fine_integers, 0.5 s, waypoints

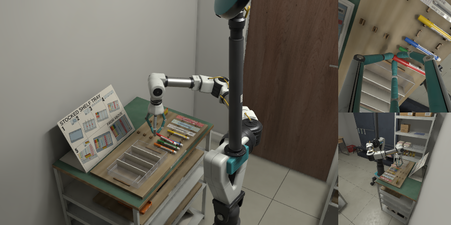R 568 -140 96, 6 0 -100, -99 -13 -6, 10, tips 0 -9 199, 11 7 199, -11 6 199. Base. Camera -609 1147 1491, 52 -62 -59, -77 -64 0
56849,-14019,9595,-23352,20390,-628,1033,0,-923,19856,1079,654,19924,-1134,606,19888,0,0,0

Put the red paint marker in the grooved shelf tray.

57112,1907,12256,-22640,19821,-1636,0,0,-520,19700,105,287,19613,-134,305,19588,-4,-8,-2
